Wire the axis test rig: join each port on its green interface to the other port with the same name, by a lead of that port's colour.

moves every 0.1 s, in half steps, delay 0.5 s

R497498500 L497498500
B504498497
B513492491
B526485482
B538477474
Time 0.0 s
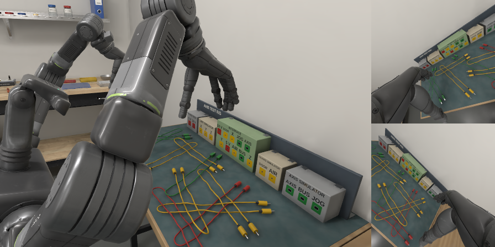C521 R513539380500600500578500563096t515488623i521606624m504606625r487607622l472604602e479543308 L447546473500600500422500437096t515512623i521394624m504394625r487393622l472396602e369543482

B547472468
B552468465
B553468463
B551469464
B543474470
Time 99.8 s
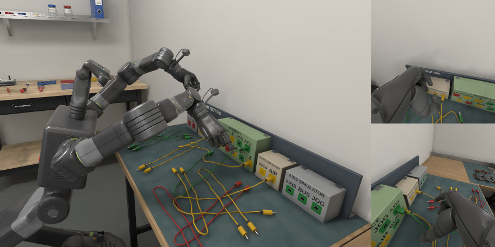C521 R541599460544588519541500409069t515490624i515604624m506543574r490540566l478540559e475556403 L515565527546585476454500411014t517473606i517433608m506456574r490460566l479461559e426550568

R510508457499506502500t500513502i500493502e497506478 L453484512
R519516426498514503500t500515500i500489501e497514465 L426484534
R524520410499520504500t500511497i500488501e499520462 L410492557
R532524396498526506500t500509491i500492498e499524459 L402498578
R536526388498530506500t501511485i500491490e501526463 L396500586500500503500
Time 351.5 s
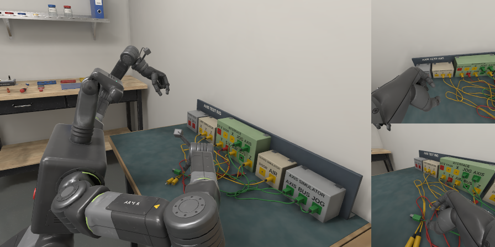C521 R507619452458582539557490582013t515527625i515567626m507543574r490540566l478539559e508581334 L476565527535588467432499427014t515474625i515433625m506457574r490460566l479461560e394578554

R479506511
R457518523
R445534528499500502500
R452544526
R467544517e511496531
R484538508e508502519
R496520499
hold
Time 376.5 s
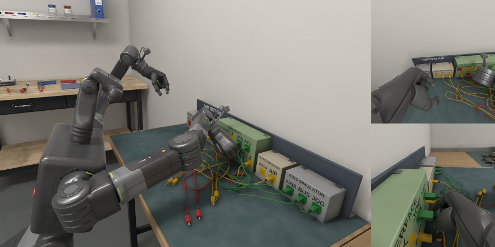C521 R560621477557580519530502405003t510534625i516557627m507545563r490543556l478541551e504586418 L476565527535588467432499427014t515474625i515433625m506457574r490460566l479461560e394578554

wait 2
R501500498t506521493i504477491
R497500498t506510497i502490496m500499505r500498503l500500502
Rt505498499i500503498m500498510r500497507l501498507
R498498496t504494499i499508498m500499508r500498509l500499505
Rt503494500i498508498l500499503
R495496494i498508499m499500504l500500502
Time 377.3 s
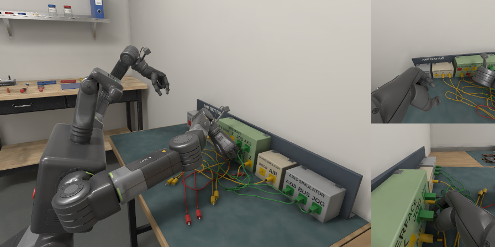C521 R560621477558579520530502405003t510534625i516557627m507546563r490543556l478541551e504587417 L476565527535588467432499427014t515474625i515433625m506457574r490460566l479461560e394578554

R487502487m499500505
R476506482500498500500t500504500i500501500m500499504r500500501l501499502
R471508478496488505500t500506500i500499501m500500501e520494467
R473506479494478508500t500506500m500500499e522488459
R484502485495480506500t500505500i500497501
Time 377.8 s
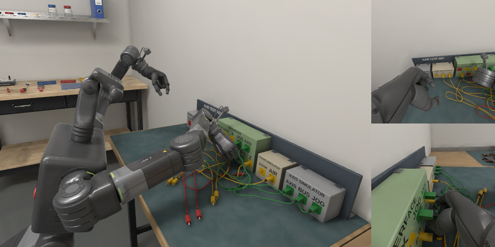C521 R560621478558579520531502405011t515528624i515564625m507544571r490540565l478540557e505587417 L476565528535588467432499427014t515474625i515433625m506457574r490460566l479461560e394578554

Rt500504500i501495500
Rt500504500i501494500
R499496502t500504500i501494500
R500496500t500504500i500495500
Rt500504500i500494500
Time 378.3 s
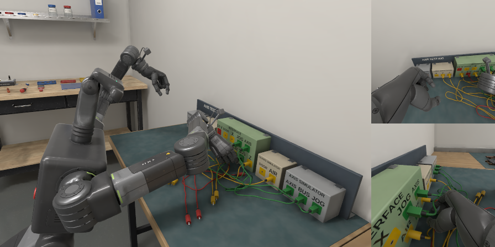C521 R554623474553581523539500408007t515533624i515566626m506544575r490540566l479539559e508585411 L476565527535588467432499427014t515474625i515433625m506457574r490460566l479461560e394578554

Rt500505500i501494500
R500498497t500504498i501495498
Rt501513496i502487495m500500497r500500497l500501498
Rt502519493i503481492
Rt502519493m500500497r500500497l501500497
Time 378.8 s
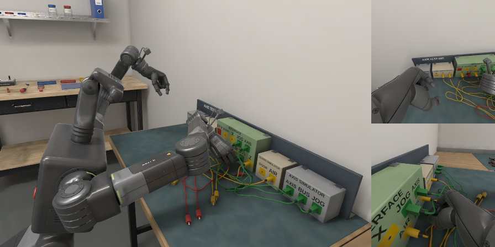C521 R554623474552582524541500409000t515538625i516558626m506544574r490540566l479539559e509585409 L476565527535588467432499427014t515474625i515433625m506457574r490460566l479461560e394578554

Rm500500497r500500497l501500498
Rt502514495i502486495m500500497r500500497l501500498
R500496500m500500497r500500497l500500498
R503496502m500500497r500500497l500500498
R506496505i503485494m500500497l500500498
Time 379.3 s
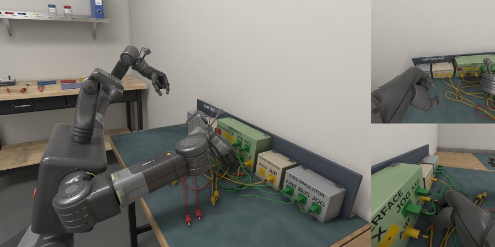C521 R554624474552582524541500409000t514542624i516554625m506544571r490540564l479540557e509585409 L476565527535588467432499427014t515474625i515433625m506457574r490460566l479461560e394578554

R510496507t503517493i503482492m500500497r500501497l500501498
R514498508500500500500t504520492i504479491m500500497l500501498
R517498511t505522490i505476489m500500497
R520498513t505524489i505473487m500501498r499501499l500501499
R523498513t506525488i506470485
R523498513r500501499
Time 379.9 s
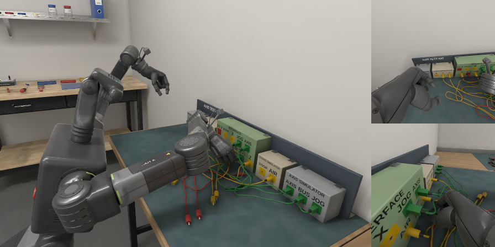C521 R554623475552582524541500409000t513543624i516555626m506544567r490540559l479540553e509585410 L476565527535588467432499427014t515474625i515433625m506457574r490460566l479461560e394578554

Rr500501499
hold
hold
hold
R514498505
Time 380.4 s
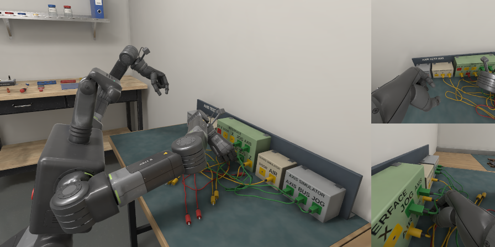C521 R555623475552583522540500408000t511546623i516556626m506545563r490541557l478541551e507586412 L475565527535588467432500427014t515474625i515433625m506457574r490460566l479461560e394578554

R507498500i506470485r500501500
R501498496t506514493i504478490m500500502r500500502l500500501
R496496492t504497499i501495497m500499503r500499504l500499503
R493494492t503485501i499507499m500499509r500499506l501498507
R492492494t503484502i499509500m500499505r500499504
Rt502485502i498510501m500500503
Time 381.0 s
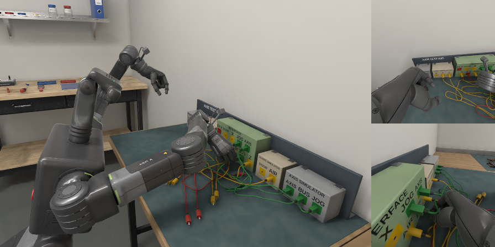C521 R555623475552583522540500408000t511547623i516556626m506545563r490542556l478541551e507586412 L475565527535588467432500427014t515474625i515433625m506457574r490460566l479461560e394578554

R495494496t500494501i499505501m500500502r500500502l500500502
Rt500499500i500501500r500500502
R500498497t500502500m500500502r500500502
Ri500499500m500500502r500500502
hold
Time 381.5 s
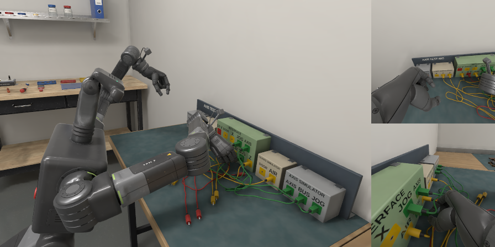C521 R554623475552582523541500409003t515535624i516560625m506544570r490541562l479539557e509585410 L477565528535588467432499427014t515474625i515433625m506457574r490460566l479461560e394578554

Rr500499501
Rr500499501
hold
hold
Rt500506500i501494500
hold
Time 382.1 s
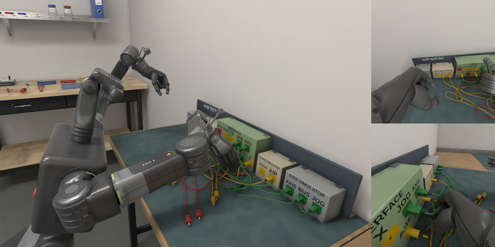C521 R554623474552582524541500409009t515530625i515564626m506544574r490540566l479539559e509585409 L476565527535588467432499427014t515474625i515433625m506457574r490460566l479461560e394578554

Rt500506500i501493500
R500496497t500505500i501494500
Rt500505500i501494500
Rt499505500i500495500
R500498497t501510496i501488495m500500499r500500499
Rt502524491i504475490m500500497r500500497l500500498
Rt504532485i507467484
Rm500500497r500500497l501500497
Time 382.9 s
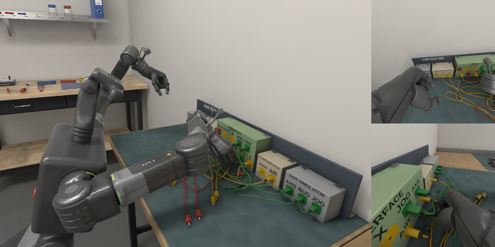C521 R554623474552582524541500409000t515536625i516558626m506544574r490540566l479539559e509585409 L476565527535588467432499427014t515474625i515433625m506457574r490460566l479461560e394578554

Rm500500497r500500497
Rm500500497r500500497l501501498
R501498498m500500497r500500497l500500498
hold
Rm500500497r500501497l500500498
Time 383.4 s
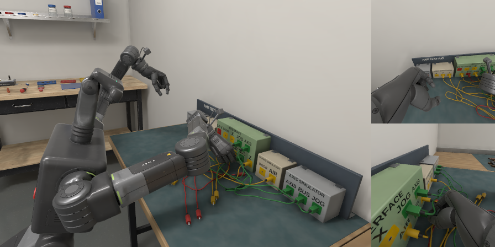C521 R554623474552582523541500409000t514539625i516554626m506544571r490540564l478540558e509585409 L476565527535588467432499427014t515474625i515433625m506457574r490460566l479461560e394578554

hold
R503498500m500500497l500501498
Rm500501498r499501498l500501498
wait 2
R503498500m500500499r500502499l500501499
R504498501
R506498505
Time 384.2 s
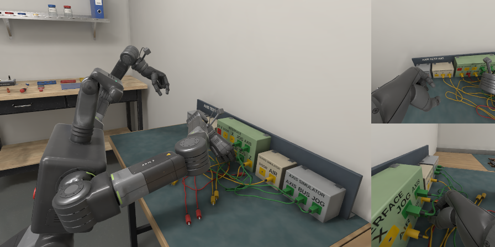C521 R554623474552582523541500409000t514539625i516554626m506544564r490541558l479541552e509585409 L476565527535588467432499427014t515474625i515433625m506457574r490460566l479461560e394578554

R508498506
R511498506
R512498507
R512498507
R511498509
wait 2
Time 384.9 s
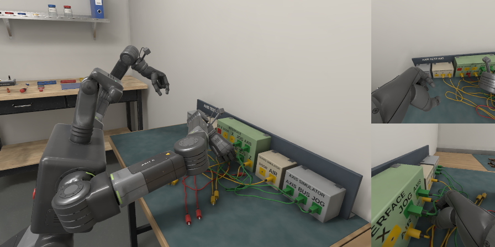C521 R555623475552582523541500409000t513539625i516554626m506545563r490543556l478542551e508585410 L476565527535588467432499427014t515474625i515433625m506457574r490460566l479461560e394578554

hold
hold
hold
R500498497t506527488i506471486m500500501r500500501l500500501
R495500491t505512495i503486494m500499505r500500503l501499503
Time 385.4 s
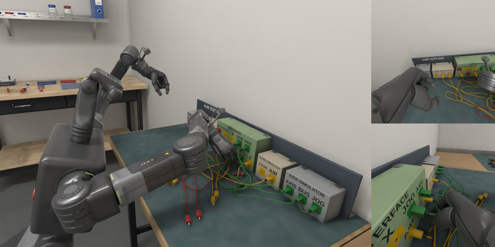C521 R556623476552582523541500409000t512540624i516555626m506545563r490543556l478542551e508586412 L476565527535588467432499427014t515474625i515433625m506457574r490460566l479461560e394578554

R495500491t503495499i499506499m500498508r500498507l501497507
R493496492t502500500i500500499m500500506r500497508l501498507e501492496
R484482488t501494500i499505499m500500504r500498506l500499505
R472468481t501489500i499510499m500500502r500499503
R455460473i499511499m500500502r500500502l500500501
R444456467i499507500m500500502e504466472
R448452470m500500502e496450476
R460452477t500500501i500500501e488444483
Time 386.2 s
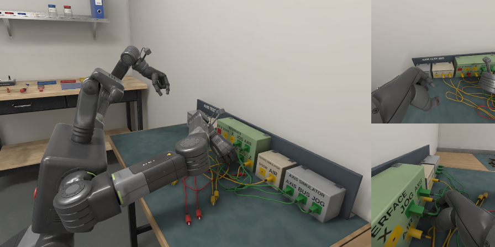C521 R555623475552582523541500409000t515537624i516557626m506543570r490541562l479539557e509585410 L476565528535588467432499427014t515474625i515433625m506457574r490460566l479461560e394578554

R478468486m500500501e490464490
R490486493e495486496
Re498498503
hold
hold
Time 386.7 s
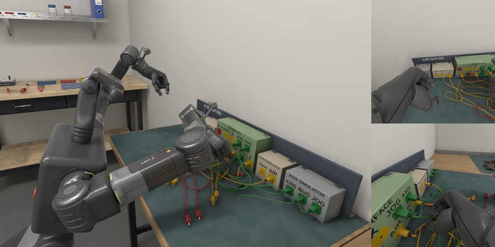C521 R545614469552582524541500409014t516526624i515567625m507544573r490540566l478539559e509578404 L476565527535588467432499427014t515474625i515433625m506457574r490460566l479461560e394578554

hold
hold
hold
R489488494
R479478491e492478497
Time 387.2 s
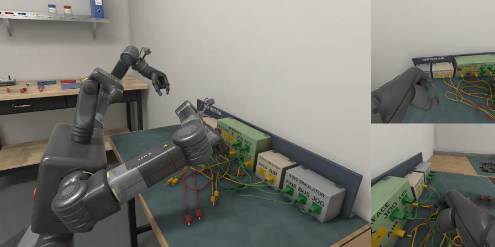C521 R543610468552582524541500409014t516527625i515567626m507544574r490540566l478539559e508572403 L476565527535588467432499427014t515474625i515433625m506457574r490460566l479461560e394578554

R474472488e486466495
R476474489e485466496
R485484493
R494492495
hold
hold
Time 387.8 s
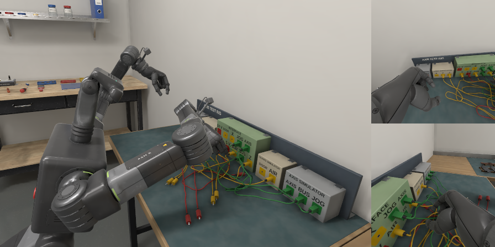C521 R541609467552582524541500409014t516527625i515567626m507544574r490540566l478539559e508571402 L476565527535588467432499427014t515474625i515433625m506457574r490460566l479461560e394578554

hold
B500498504
B499490514
B499479529
B499467545
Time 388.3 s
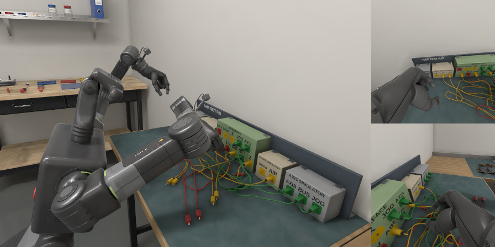C521 R538606466552582524541500409014t516527625i515567626m507544574r490540566l478539559e506566401 L476565527535588467432499427014t515474625i515433625m506457574r490460566l479461560e394578554

B500458558
B500451567
B500447573
B500446576
B500447576
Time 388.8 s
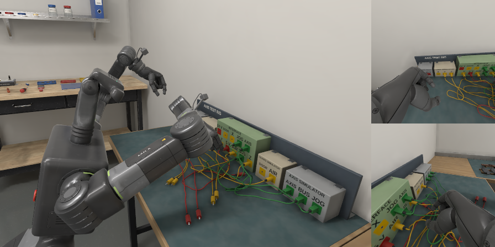C521 R537606469551582525545500410014t516527625i515567626m507544574r490540566l478539559e508567401 L473566528536588468435499424014t515474625i515433625m506457574r490460566l479461560e390578550

B500450571
B500457561
B500464550
B499474536
B499486520
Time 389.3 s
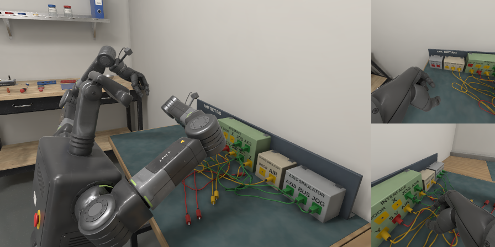C521 R530606477543582538566500425014t516527625i515567626m507544574r490540566l478539559e518567405 L453565517543588479457499410014t515474625i515433625m506457574r490460566l479461560e369578522

hold
hold
hold
hold
hold
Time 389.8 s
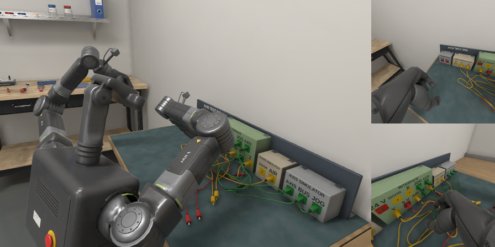C521 R524606483535582545579500439014t516527625i515567626m507544574r490540566l478539559e525567411 L441565508546588487474499403014t515474625i515433625m506457574r490460566l479461560e356578494

L502496494
R500498497t499496500i499505501
Rt499484502i499518502
Rt499471501i499530500
Rt500467498i501531497
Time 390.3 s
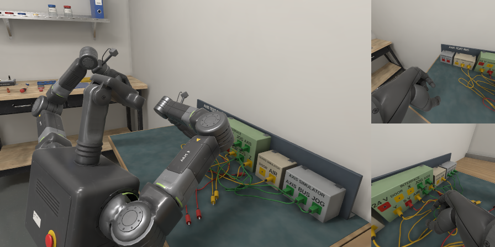C521 R523606483535582545579500439014t516527625i515567626m507544574r490540566l478539559e525567411 L440565508546588487475499403014t515474625i515433625m506457574r490460566l479461560e355578493

Rt501477496i501520496
R500498497
hold
hold
R500500474500478500500t500507501i500497501e523478467
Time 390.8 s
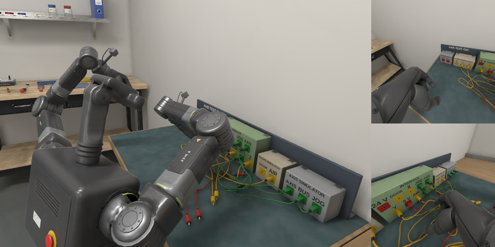C521 R523606483535582545579500439048t514505627i514592627m507544574r490540566l478539559e525567411 L440565508546588487475499403014t515474625i515433625m506457574r490460566l479461560e355578493

R499502449499456502500t500512501i500492501e546454427
R502504428496438502500t500514500i500489501e565446393
R501504430496430502500t500512495i500488499e571470388
R500508437496426502500t500512489i500487491e580506390
R500506444494424501500t500512484i500486484e581530391
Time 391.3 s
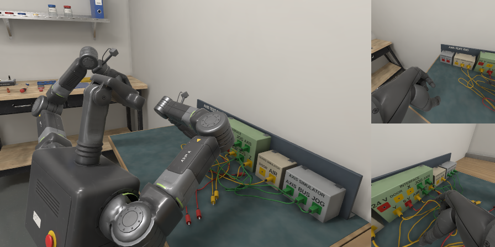C521 R523606483535582545579500439071t515488623i515605624m507544574r490540566l478539559e525567411 L440565508546588487475499403014t515474625i515433625m506457574r490460566l479461560e355578493

R499504449494424501500t500510487i501489485
R501504450496424499500t501511492i502490491
R501502453497426500500t501510497i502490497
R501504456496424499500t501505499i501495499
R502502458497424498500t500501500i500495500e530552399
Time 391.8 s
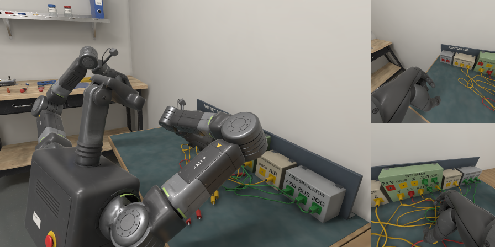C521 R521608469506583555599500490039t516510617i515585620m507544574r490540566l478539559e540559388 L440565508546588487474499403014t515474625i515433625m506457574r490460566l479461560e355578493

R501504460498424496500e522550406
R499502462498424496500e514546423
R499504462497424498500t500503500e508546443
R500502464498424496500t500502500
R498502463499424494500t500503499i500496499m500500499r500500499
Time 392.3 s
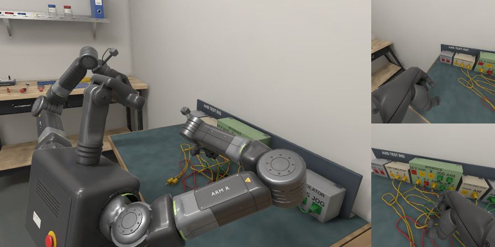C521 R520609459476585546589500545018t517524606i517570607m507544574r490540566l478539559e556571361 L440565508546588487474499403014t515474625i515433625m506457574r490460566l479461560e355578493

R495502464499422494500t500501500i500499500m500500501r499500500
R495502461499422494500t500503499i500497499m499500500r500500499
R494504462499422494500t501500501i500502501m500500501r500500501
R494504462501424496500e505518529
R491506463501424496500
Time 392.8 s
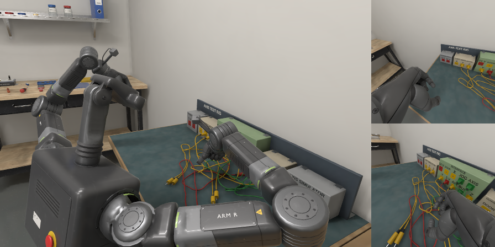C521 R519611448455587519540500592015t517525606i517567608m507544574r490540566l478539559e559582343 L440565508546588487475499403014t515474625i515433625m506457574r490460566l479461560e355578493

R492506461502424497500
R491508460504422495500
R492508458504422495500e501504548
R490510457504424495500e499496544
R490512454502424497500e498498542
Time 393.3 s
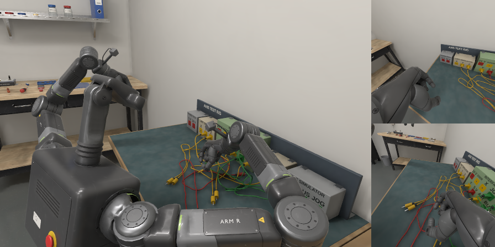C521 R518612438456589490477500597014t518527607i517567608m507544574r490540566l478539559e561590345 L440565508546588487474499403014t515474625i515433625m506457574r490460566l479461560e355578493

R489518451502424497500e498508542
R491520450502424497500e498512539
R489526446504424498500e497514533
R489532446504428498500e499518524
R491534450503444500500e500518513
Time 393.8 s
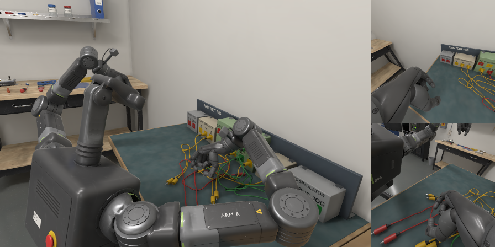C521 R517614428473591469423499564014t518527607i517567608m507544574r490540566l478539559e561592355 L440565508546588487475499403014t515474625i515433625m506457574r490460566l479461560e355578493

R493530460503460500500
R497518475502480501500
hold
hold
hold
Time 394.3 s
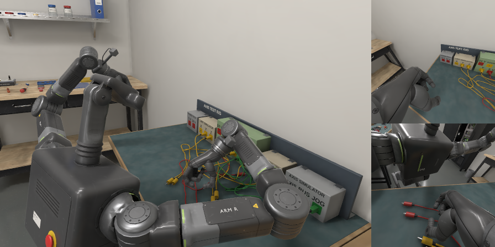C521 R515621415497593462400500508014t518527607i517567608m507544574r490540566l478539559e561595363 L440565508546588487475499403014t515474625i515433625m506457574r490460566l479461560e355578493

hold
hold
hold
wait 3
R498498499
hold
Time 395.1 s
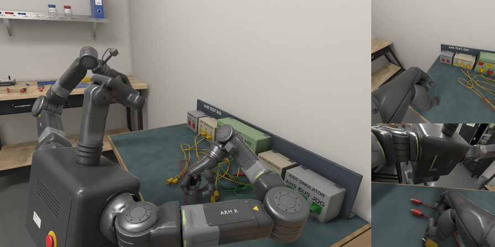C521 R515624411501593463400499495014t518527607i517567608m507544574r490540566l478539559e561597363 L440565508546588487475499403014t515474625i515433625m506457574r490460566l479461560e355578493

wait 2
R501508476500498497500
R501518453
R501534443498496499500
R503544450
R503546467500498500500
R501536483
R499520494
hold
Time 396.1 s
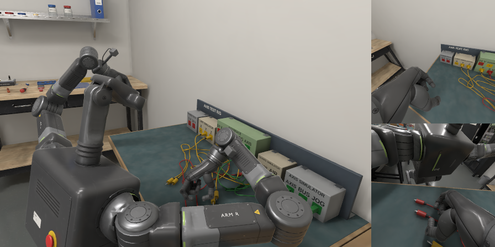C521 R515626406503593463400501494014t518527607i517567608m507544574r490540566l478539559e562598360 L440565508546588487474499403014t515474625i515433625m506457574r490460566l479461560e355578493

Rt500503500i500497500
Rt499505500i500495500
hold
Ri500495500
Ri500495500
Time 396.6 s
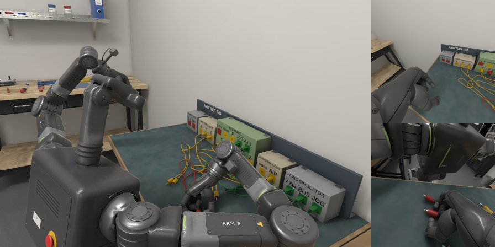C521 R515634401503593463400500493014t518526606i518567608m507544574r490540566l478539559e562602353 L440565508546588487475499403014t515474625i515433625m506457574r490460566l479461560e355578493

Rt499502500
Rt500502500i501495500
Rt500503500i501495500
Rt500503500
Rt500501499i500498499r500500499
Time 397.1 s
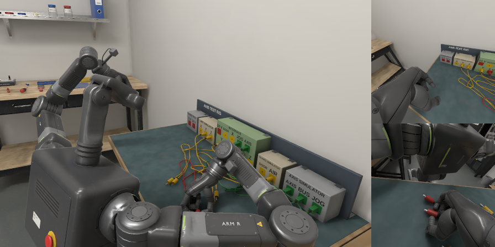C521 R515634401503593463400500493008t518530606i518564608m507544574r490540566l478539559e562602353 L440565508546588487475499403014t515474625i515433625m506457574r490460566l479461560e355578493

Rt500507496i501492496m500500497r500500497l501500498
Rt501512494i502487493
Rt501514493i503485492m500500497r500500497l501500497
Ri503486493m500500497r500500497
Rm500500497r500500497l501500498
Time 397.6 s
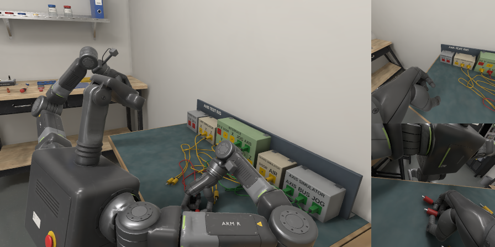C521 R515634401503593463400500493004t518533606i518560608m507544574r490540566l478539559e562602353 L440565508546588487475499403014t515474625i515433625m506457574r490460566l479461560e355578493

Rm500500497r500500497l500500498
Rm500500497r500500497l500500498
hold
R502492497m500500497r500501497l500501498
R502474497e500482500
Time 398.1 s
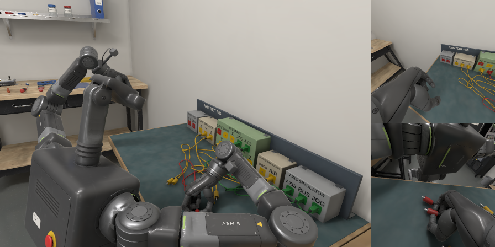C521 R515634401503593463400500492001t518535605i518559607m507544571r490540563l479539556e562603353 L440565508546588487474499403014t515474625i515433625m506457574r490460566l479461560e355578493

R501448496t502513493i503485492m500500497l500501498e499470504
R500422497e498462509
R498410499m500501498r500501499l500501499e497460513
R498410499
R498420499
